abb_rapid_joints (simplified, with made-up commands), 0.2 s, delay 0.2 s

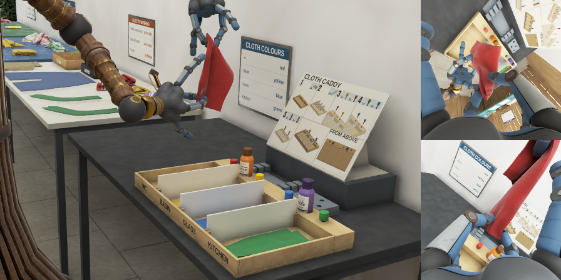R joints -69 58 129 102 38 -102 -16, 667 28 1114, 66 75 0, 74 -65 -17, 0, tips 0 -2 174, 140 0 161, 0 17 178, -140 0 161. L joints 44 95 -98 110 87 -57 -78, 710 75 1286, 24 -34 -91, 82 57 0, 0, tips 0 5 175, 138 0 162, 0 -14 178, -138 0 161. Torso joints 596. Base. Camera 757 -1816 1521, -2 96 -29, 100 3 3
T_ROB_R: MoveAbsJ [-69.3,58.3,129.3,101.8,38.2,-101.7,-15.6], v10, fine, tool0;
T_ROB_R: g_MoveTo 0.0;
T_ROB_R: Set_thumb [0.0,-1.5,173.5];
T_ROB_R: Set_index [140.1,-0.3,160.8];
T_ROB_R: Set_middle [-0.1,17.2,178.4];
T_ROB_R: Set_ring [-139.8,0.0,160.6];
T_ROB_L: MoveAbsJ [44.1,95.4,-97.9,110.0,87.1,-56.6,-77.9], v10, fine, tool0;
T_ROB_L: g_MoveTo 0.0;
T_ROB_L: Set_thumb [0.0,4.6,175.2];
T_ROB_L: Set_index [138.0,0.3,161.6];
T_ROB_L: Set_middle [0.1,-14.1,178.3];
T_ROB_L: Set_ring [-138.4,-0.2,161.4];
Set_torso [595.7];
Set_base [0.0,0.0,0.0];

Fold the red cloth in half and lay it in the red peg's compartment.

T_ROB_R: Set_thumb [0.0,2.2,170.9];
T_ROB_R: Set_index [140.0,-0.3,161.4];
T_ROB_R: Set_middle [-0.1,5.9,173.5];
T_ROB_R: Set_ring [-139.8,0.0,161.0];
T_ROB_L: Set_thumb [0.0,-3.4,170.0];
T_ROB_L: Set_index [139.8,0.3,160.1];
T_ROB_L: Set_middle [-0.1,0.8,169.4];
T_ROB_L: Set_ring [-139.7,-0.3,160.1];
Set_base [0.0,0.1,0.0];
